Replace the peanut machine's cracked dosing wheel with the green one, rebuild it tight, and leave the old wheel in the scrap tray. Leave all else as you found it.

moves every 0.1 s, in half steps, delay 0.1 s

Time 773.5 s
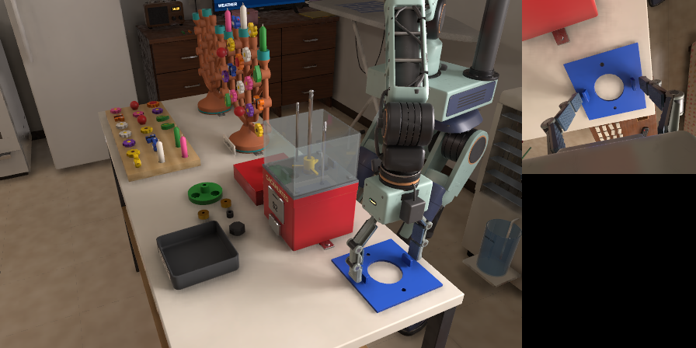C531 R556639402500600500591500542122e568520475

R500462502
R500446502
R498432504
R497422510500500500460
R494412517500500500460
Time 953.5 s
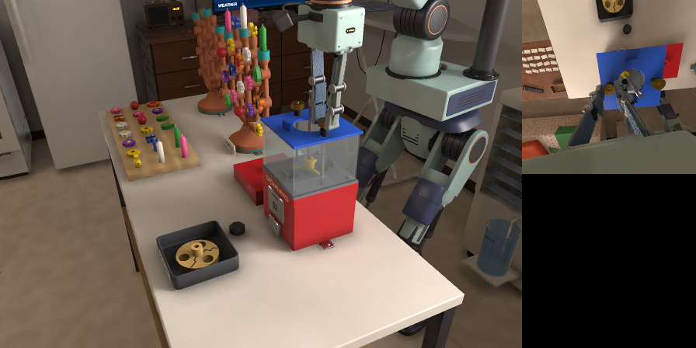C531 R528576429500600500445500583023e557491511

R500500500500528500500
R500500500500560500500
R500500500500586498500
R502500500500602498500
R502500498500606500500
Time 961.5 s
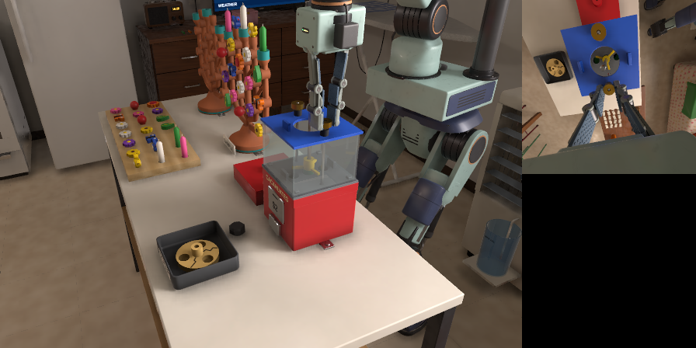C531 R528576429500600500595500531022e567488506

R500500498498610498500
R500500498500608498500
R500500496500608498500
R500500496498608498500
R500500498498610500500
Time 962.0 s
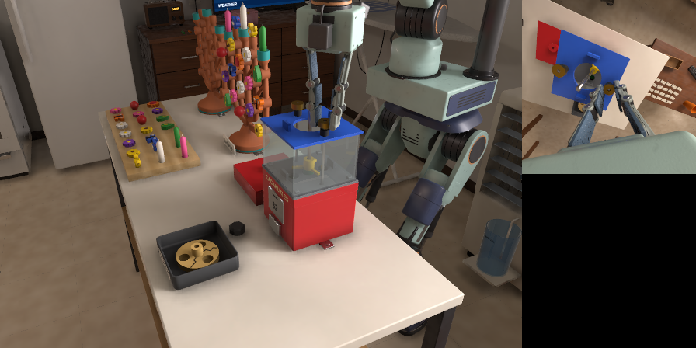C531 R528576429500600500575500434022e572487503

R500500498498608500500
R500500498498608498500
R500500498498606498500
R500500498498608498500
R500500498498610500500
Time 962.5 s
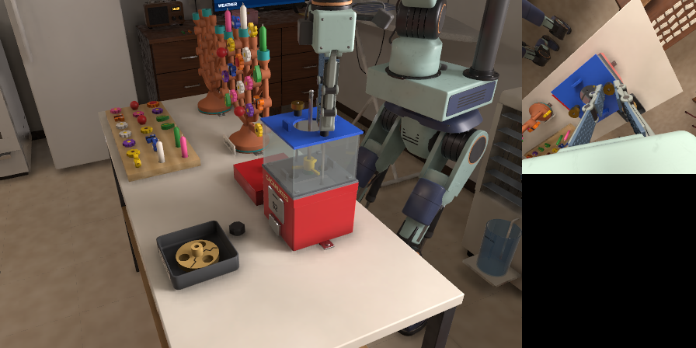C531 R528576429500600500483500401022e576487500

R500500498498608500500
R500500498498606498500
R500500498498608498500
R500500498500610500500
R502500498500608500500
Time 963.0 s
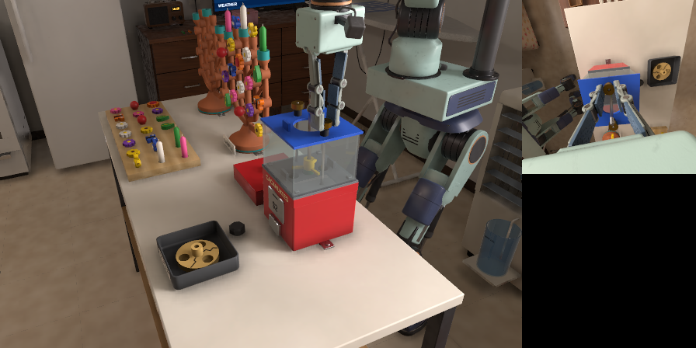C531 R528576429500600500407500464022e581487497

R502500498500596500500
R502500498500580498512
R502500498500542498500
R500500500500502500500
R498500502500466502500
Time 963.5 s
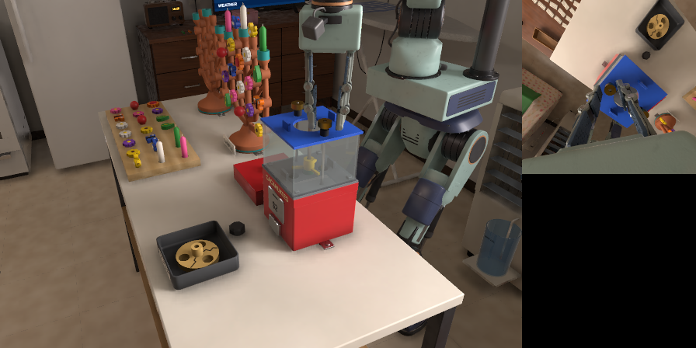C531 R528576429500600500401500517035e583488495

R498500502500442502500
R500500500500418500500
R500500500500402500500
R500500500500394502500
R500500502500396502500
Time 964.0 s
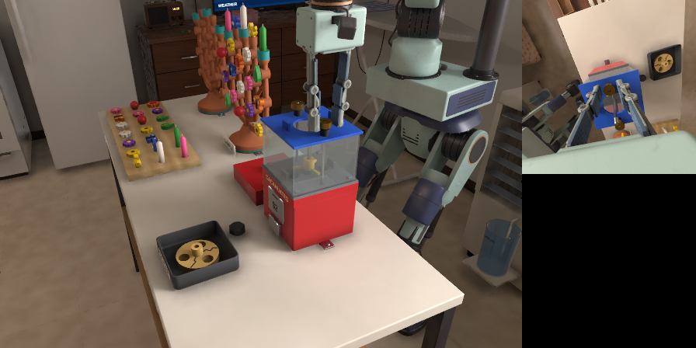C531 R528576429500600500418500443035e580487498

R500500502500394500500
R500500500500392500500
R500500500500392502500
R500500500500394502500
R500500500500394502500
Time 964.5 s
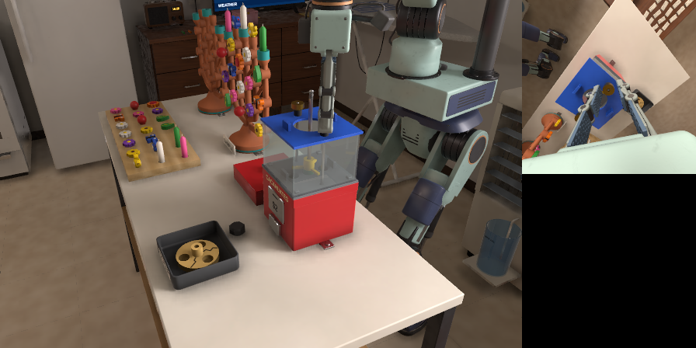C531 R528576429500600500506500400035e575486501

R498500500502396500500
R500498500502394500500
R500500500500396502500
R500500500500394502500
R500500500500396500500
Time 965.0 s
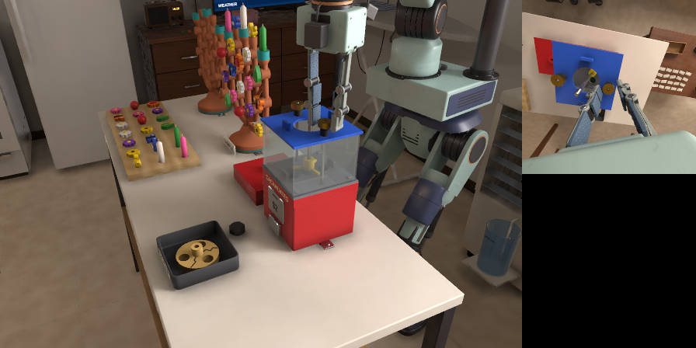C531 R528576429500600500587500451035e571487504

R500500500500394500500
R500500502500394502500
R500500500500394502500
R500500500502392500500
R500500500502394500500
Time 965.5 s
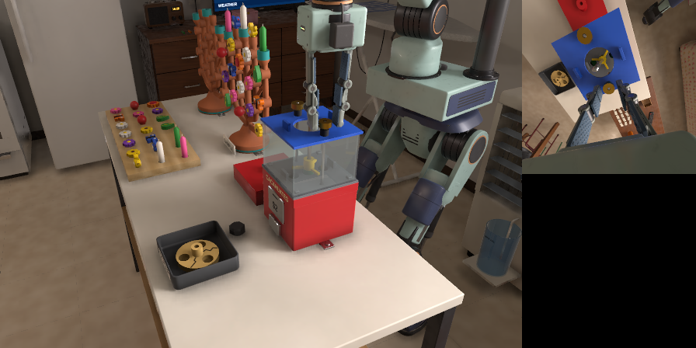C531 R528576429500600500588500548035e566488507

R500500500500394502500
R500500500500394502500
R500500500500394500500
R498500500500394500500
R498500500500396500500
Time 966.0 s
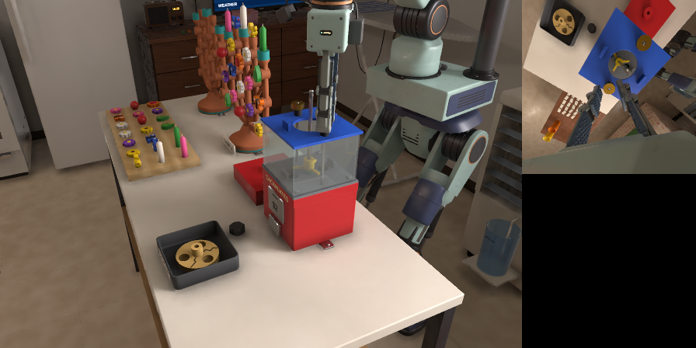C531 R528576429500600500506500600035e560489510

R500500500500406502500
R500500500500422502477
R502500500500448500500
R500500500500470500500
R500500500500488500500
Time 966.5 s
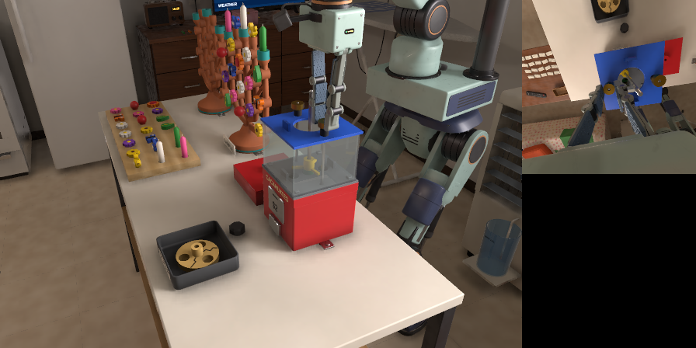C531 R528576429500600500447500585024e557491511

hold
hold
R500500500500530500500
R500500500500560498500
R500500500500586498500
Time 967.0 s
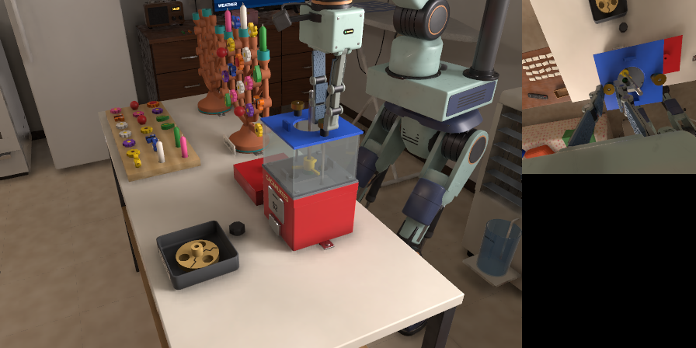C531 R528576429500600500466500594023e558490511

R500500498500600500500
R502500498500608500500
R502500498500608500500
R500500498498608500500
R500500498498608500500
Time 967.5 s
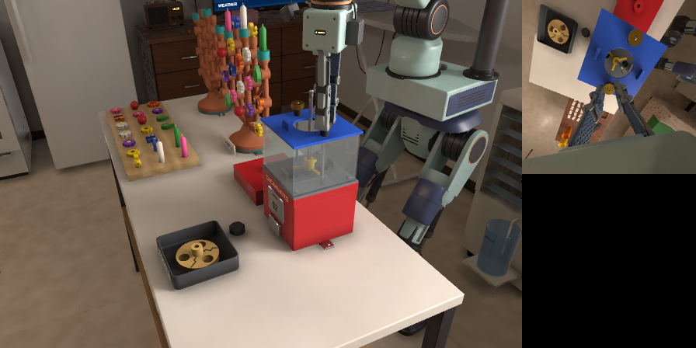C531 R528576429500600500560500580023e564488508

R500500498500608498500
R500500498500608498500
R500500498498608500500
R500500498498610500500
R500500498500608498500
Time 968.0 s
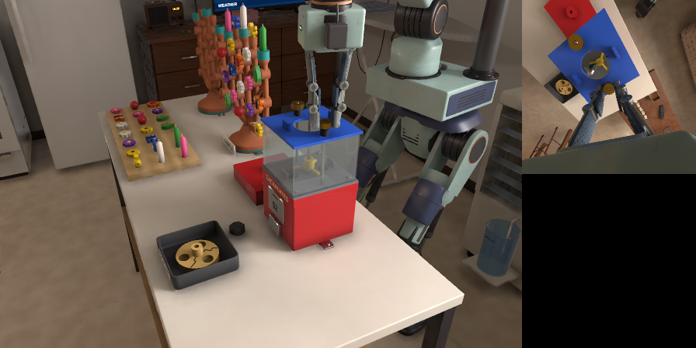C531 R528576429500600500600500490023e569487505

R500500498500608498500
R500500498498608500500
R500500498498608500500
R500500498498608498500
R502500498498608498500
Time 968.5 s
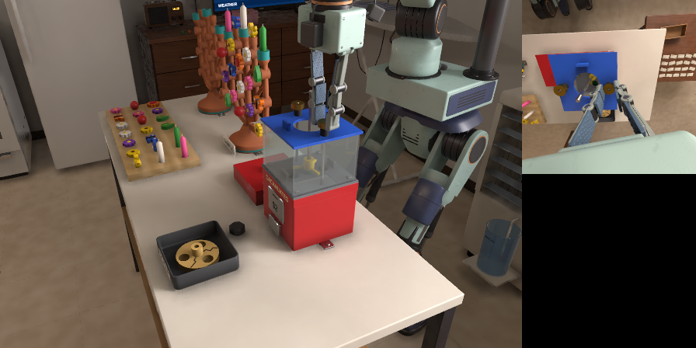C531 R528576429500600500543500410023e574487502

R502500498498608498500
R502500498498608498500
R502500498498610498500
R502500498498608498500
R502500498500610498500
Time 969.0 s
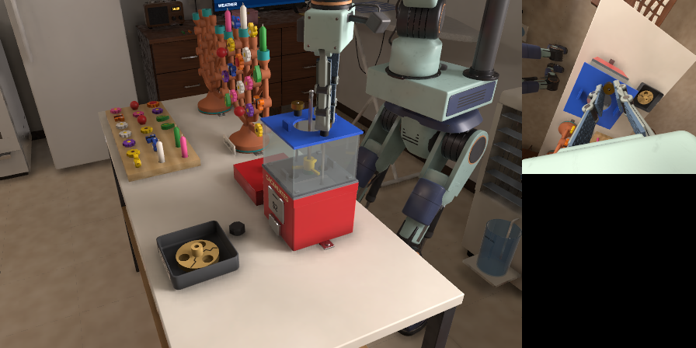C531 R528576429500600500445500417023e578487499

R502500498500608500500
R502500498500608500500
R502500498500606498500
R502500498498596498500
R502500498498580498512
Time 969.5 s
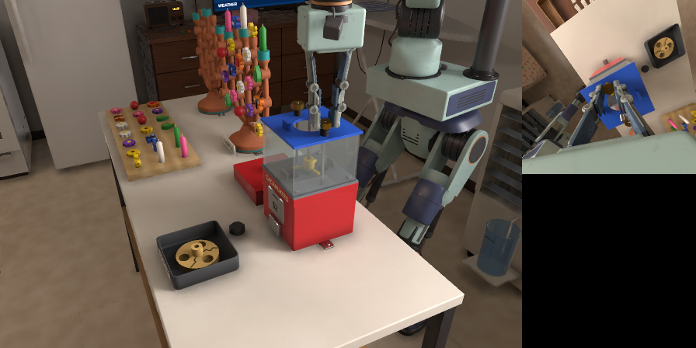C531 R528576430500600500400500500023e583488496

R502500498500542500500
R502502498500504500500
R498502500500468500500
R498500502500440500500
R500500500500416500500
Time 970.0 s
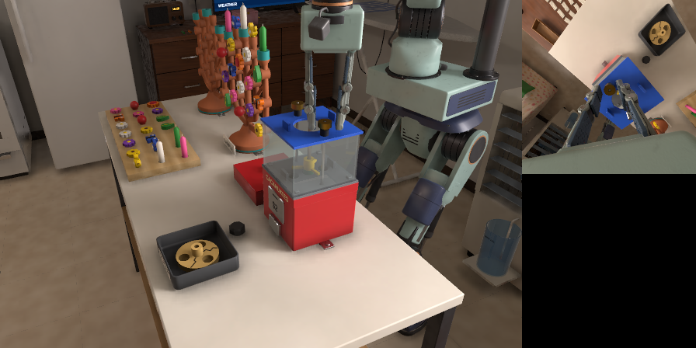C531 R528576429500600500400500495035e583488496

R500500500500402502500
R498500500500396502500
R500500502500396500500
R500500500500396500500
R500500500500396502500
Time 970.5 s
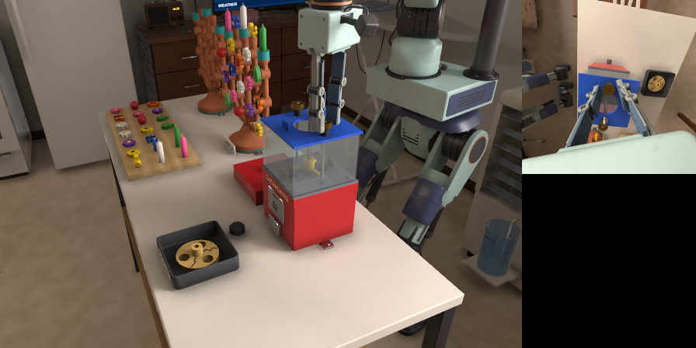C531 R528576429500600500448500415035e578487499

R500500500500394502500
R500500500502392502500
R500500500500394502500
R500502500500394500500
R500500502500394500500
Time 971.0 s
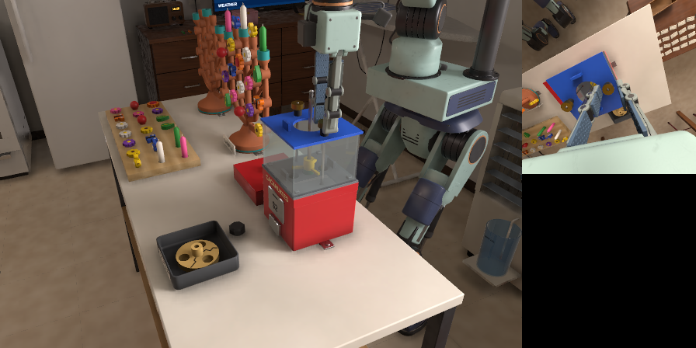C531 R528577429500600500545500410035e574487502

R500500500500396502500
R500500500500392502500
R500500500502392502500
R500502500502394500500
R500500500500394500500
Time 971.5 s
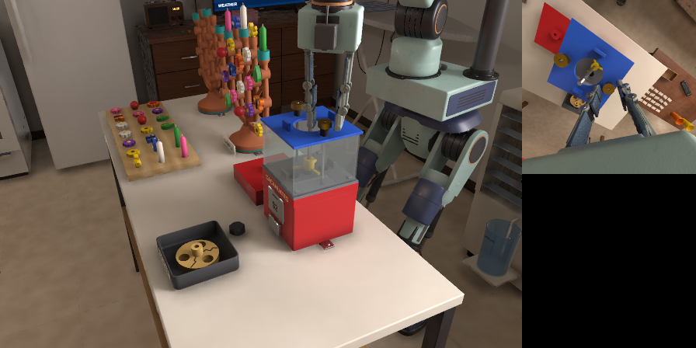C531 R528577429500600500599500489035e569487505

R500500500500394500500
R500500500500392502500
R500502500500392502500
R500500500500396502500
R500500500500396500500
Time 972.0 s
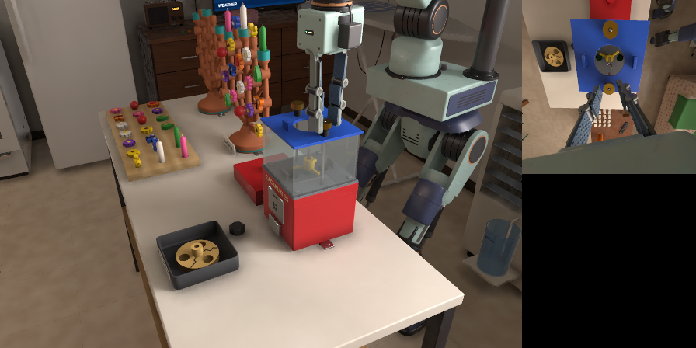C531 R528577429500600500562500578035e564488508

R500500500500394500500
R498502500500392502500
R500502500500396502500
R500500500500406500500
R500500502500422500477
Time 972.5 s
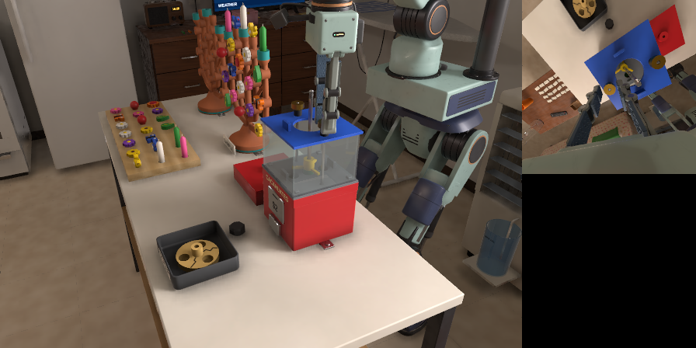C531 R528577429500600500470500595035e558490510

R500500500500448502500
R500500500500472502500
R500500500500488500500
hold
hold
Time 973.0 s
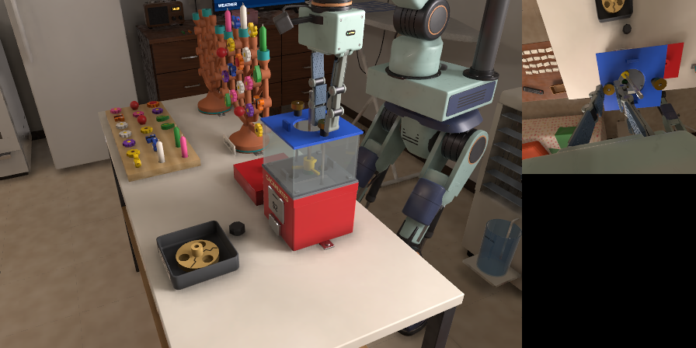C531 R528577429500600500445500584023e557491511

hold
hold
hold
R500500500500530500500
R500500500500564498500
R500500500500586498500
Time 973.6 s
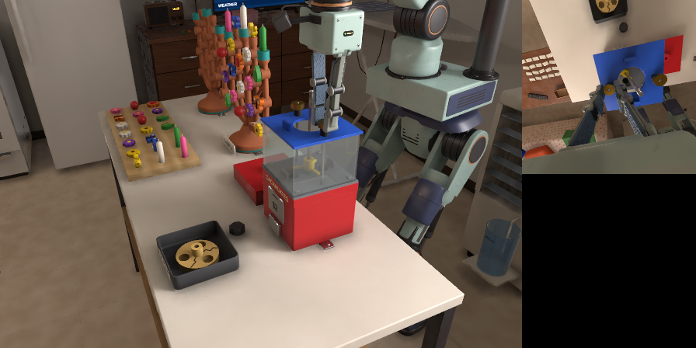C531 R528577429500600500466500594022e558490510

R502500498500602498500
R502500498500606498500
R502500498500608498500
R502500498500610500500
R502500498498608500500
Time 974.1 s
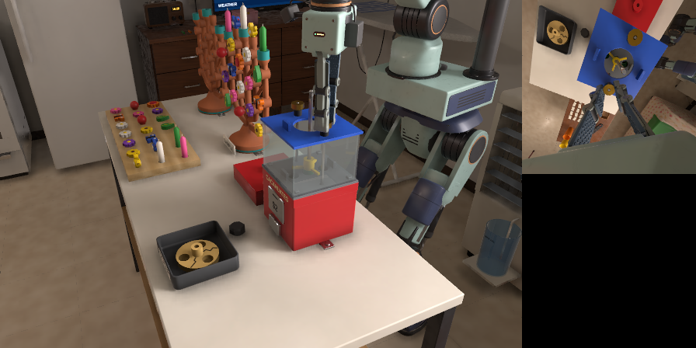C531 R528577429500600500561500580022e564488508

R502500498498610498500
R502500498498610498500
R502500498500610500500
R502500496500608498500
R500500496498608498500
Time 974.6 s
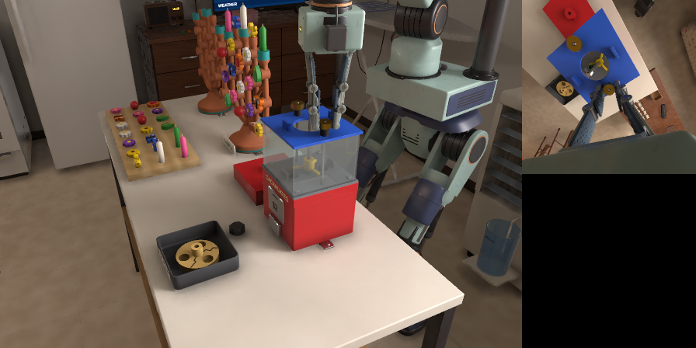C531 R528577430500600500599500488022e569487505

R500500496498610498500
R500500496498612498500
R500500496498606498500
R500500496498586498500
R500500496498564498500
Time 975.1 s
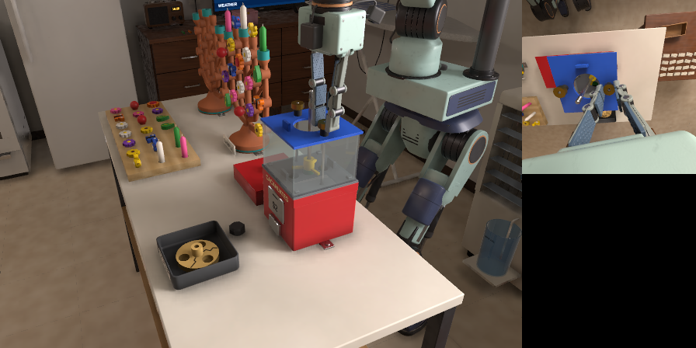C531 R528577429500600500546500411022e574487502

R500500498498554500500
R500500498498552500500
R500500498498552500500
R500500498498550498500
R500500498498552498500
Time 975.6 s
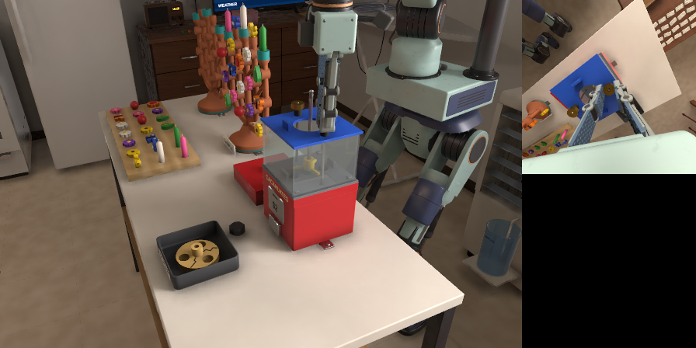C531 R528577429500600500498500400022e576487500

R500500498498554500500
R500500498498554500500
R500500498498550500500
R500500500500492500500
hold
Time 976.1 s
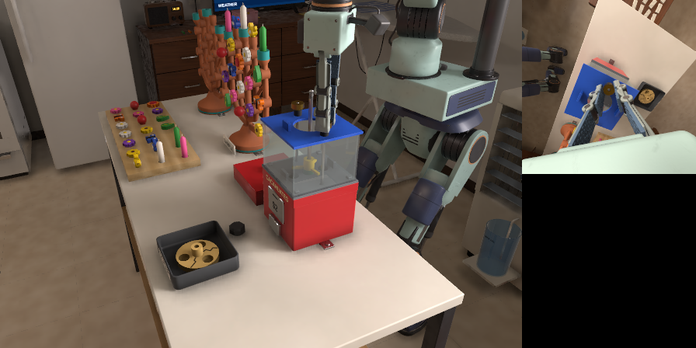C531 R528577429500600500467500406023e577487500

hold
hold
hold
R500500500500514500500
R500500500500532500500
R500500500500540500500
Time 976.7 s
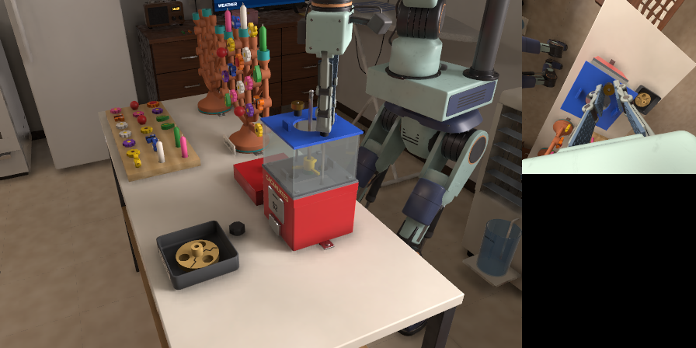C531 R528577429500600500465500406023e578487499

R500500500500542500500
R500500500500544500500
R500500500500542500500
R500500500500526500500
R500500500500512500500
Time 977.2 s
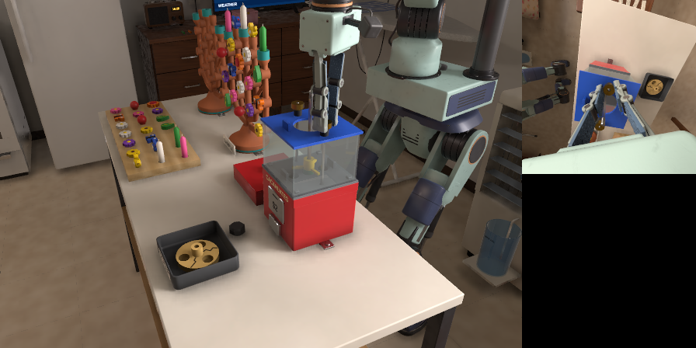C531 R528577429500600500435500424023e579487498

hold
hold
R500500500500504500513
R500498500
hold
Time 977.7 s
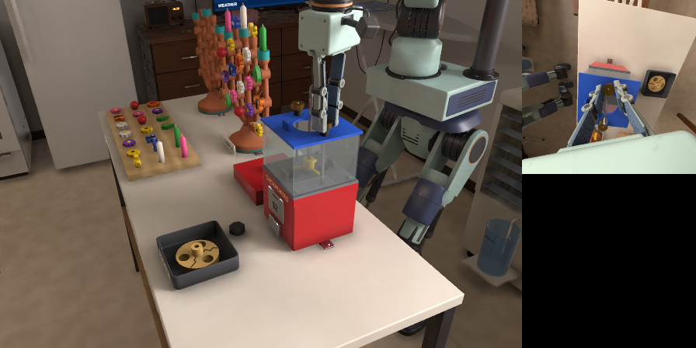C531 R528577429500600501433500426032e579487498

R500498500
R500492500
R500480500
R500462500
R498450504500498500514
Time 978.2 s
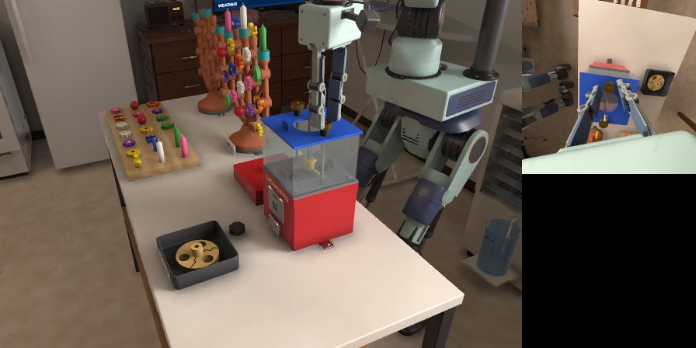C531 R528572429500600501432500427036e580487499

R493442513500492500500
R489442525500484500500
R479454543500472500500
R473470560500462500500
R464488573500454500500
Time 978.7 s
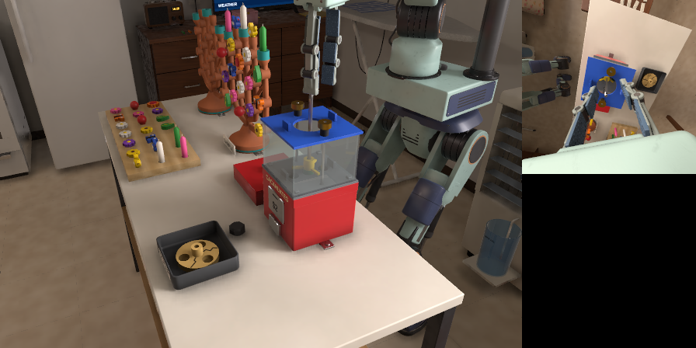C531 R524559438500600500449500414050e579482507

R461504579500450500500
R459518583502448500500
R459528583502446502500
R461542581502446502500
R464552575502450500500
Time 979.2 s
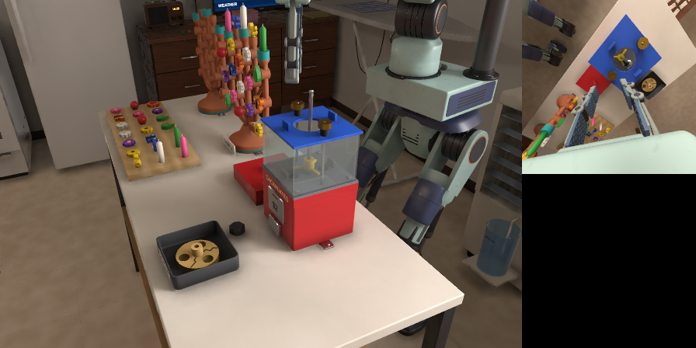C531 R513565461500600500496500400050e578477519

R466566568502456500500
R469578560500460500500
R474590551500466500500
R477598547500470502500
R482600536500476502500
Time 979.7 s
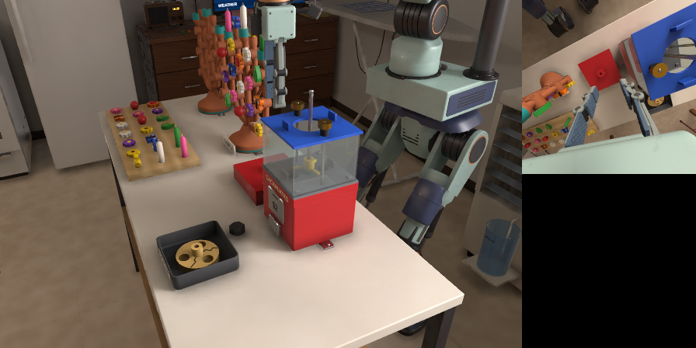C531 R506587477500600500531500405050e571478521

R485600530500482502500
R488596521500486500500
R492590515500490500500
R497582506
R500572500
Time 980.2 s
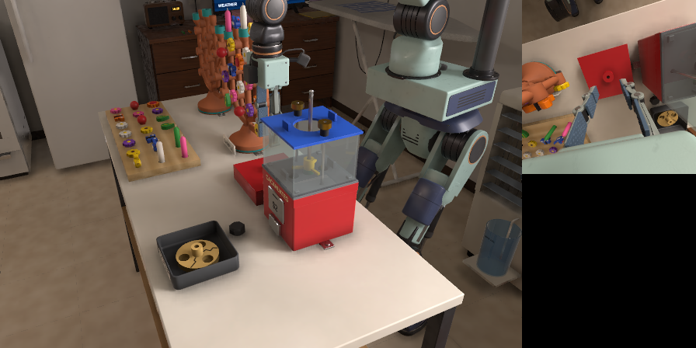C531 R503613482501600500543500410050e560486517

R500554498
R500536500
R500518502
R500504500
hold
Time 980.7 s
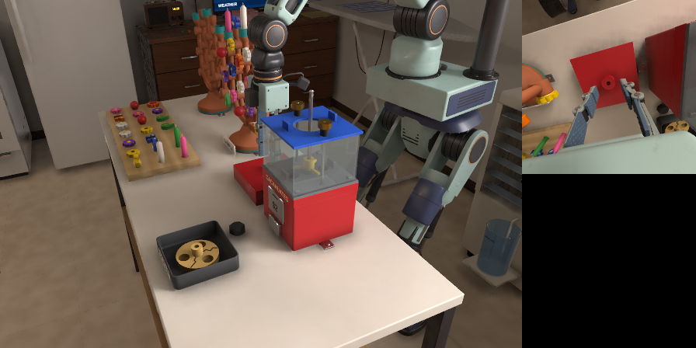C531 R503622482500600500542500409050e557489514

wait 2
R502508502
R504516502
R504524502502500500500
R504526502
R502520500
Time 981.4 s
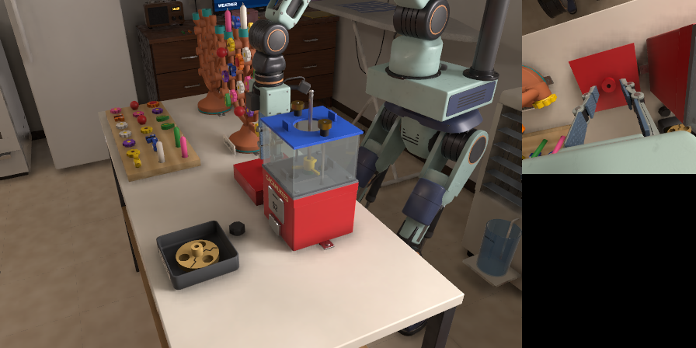C531 R504626483500600501542500409050e555491512

R500514500
R500508500
R500504500
R500502500
hold
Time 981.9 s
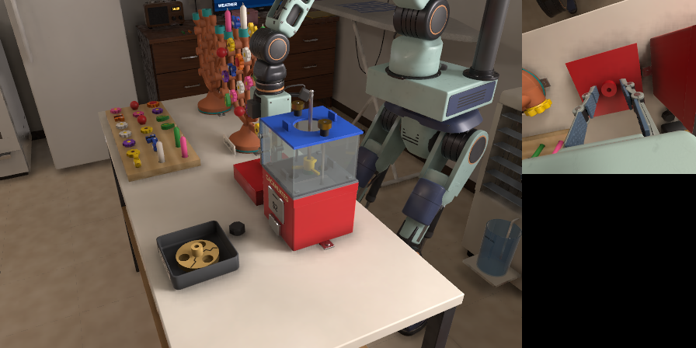C531 R504628483500600501542500409050e554492512

R500500500500500500467
hold
hold
hold
hold
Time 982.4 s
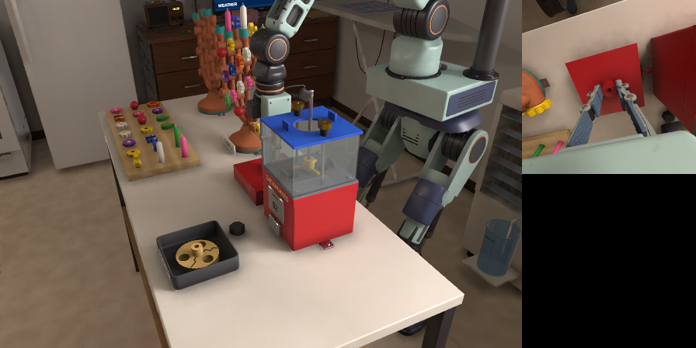C531 R504629483500600501542500409031e554492512

hold
hold
hold
R500490500
R500480500
R500462500
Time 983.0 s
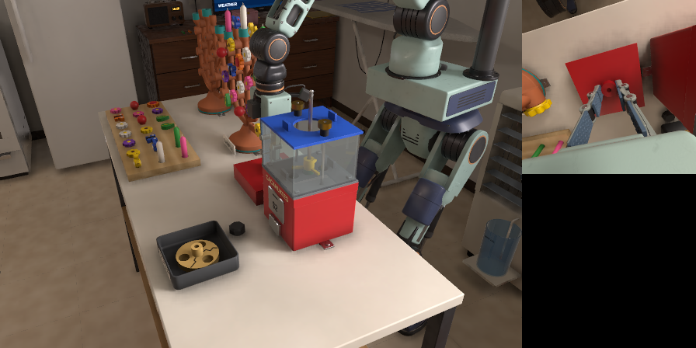C531 R504627483500600501542500409031e555491512

R500444500
R500428500
R500420500
R500410500
R502406500
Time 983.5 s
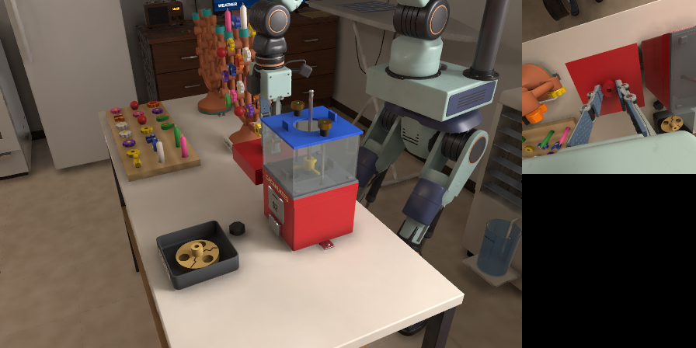C531 R504609483500600500542500409031e564483518

R502406502
R500402500
R504402496
R505398489
R508400481
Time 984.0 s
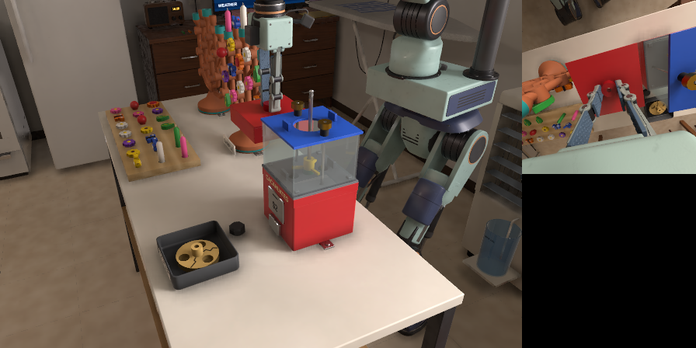C531 R505583482500600500542500409031e574476525

R513402474
R516408466
R519418459
R523432451
R526446445
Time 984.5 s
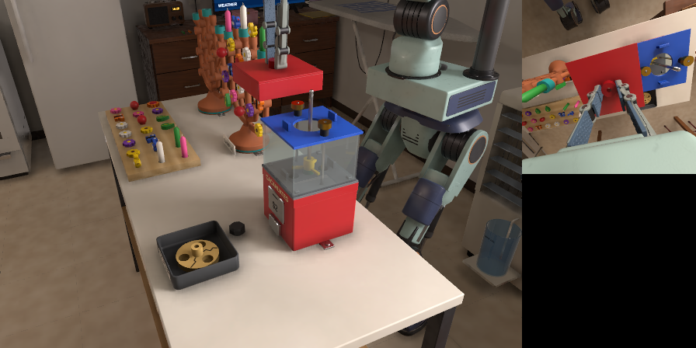C531 R509558473500600501542501409031e578475525

R529458436498502500500
R532466430
R534476426
R535484421
R532492430
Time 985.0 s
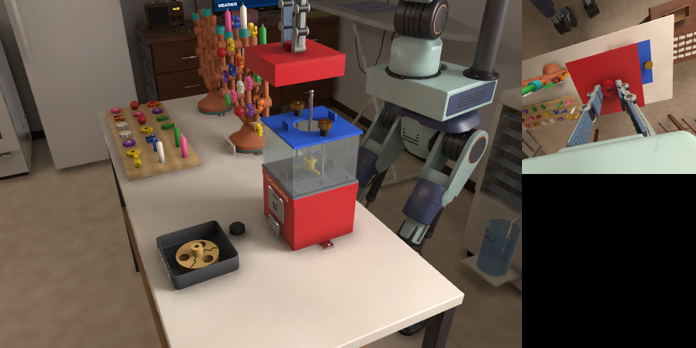C531 R517548454500600500541501409031e577478517

R527500440
R521510453
R514522468
R506538485
R502550496
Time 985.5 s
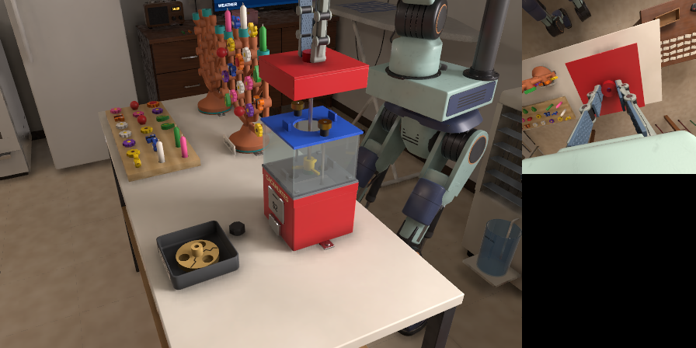C531 R523551441500600500541500409031e576481511

R500546500
R500532500
R500516500
R500506500
hold
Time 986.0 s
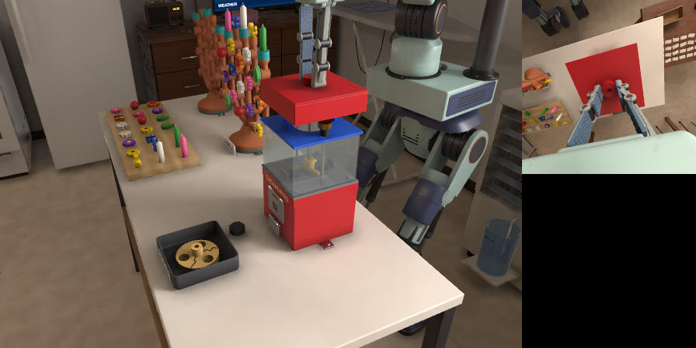C531 R523560441500600500541500409031e576481511

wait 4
R500500502
R500506502
R500508502
R500510500
R500508500
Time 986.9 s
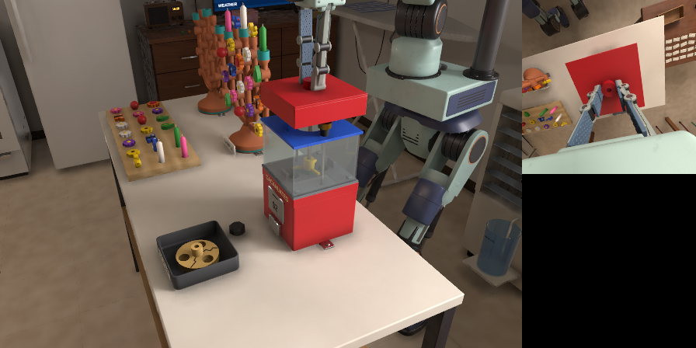C531 R523562441500600500541500409031e576481511

R500510502
R500510502
R500508500
R500508500
R500508500
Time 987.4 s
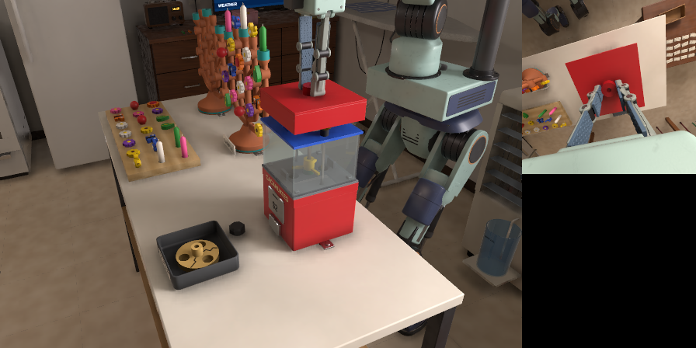C531 R523565441500600500541500409031e576481511

R500508500
R500510500
R500510500
R500508500
R500508500
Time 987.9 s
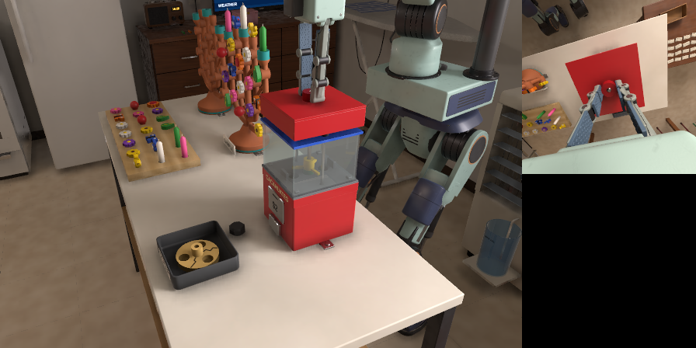C531 R523568441500600500541500409031e575481510

R500508500
R500508500
R500508500
R500506500
hold
